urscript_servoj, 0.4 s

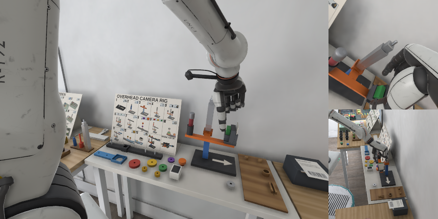R joints 8 4 111 10 32 -49, 646 -38 254, 6 -14 -99, 96 29 2, 47, tips 21 20 179, 21 115 180, 9 62 104, -14 57 93, -31 56 84. Torso joints 472. Camera 74 -211 481, 72 62 -31, 65 -76 1
servoj([0.1356, 0.0688, 1.9419, 0.1766, 0.5580, -0.8515])
rq_move(167)
set_thumb([0.021, 0.020, 0.179])
set_index([0.021, 0.115, 0.180])
set_middle([0.009, 0.062, 0.104])
set_ring([-0.014, 0.057, 0.093])
set_little([-0.031, 0.056, 0.084])
set_torso([0.472])

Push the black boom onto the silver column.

rq_move(71)
set_thumb([0.021, -0.015, 0.175])
set_index([0.022, 0.148, 0.177])
set_middle([0.009, 0.062, 0.106])
set_little([-0.030, 0.055, 0.084])
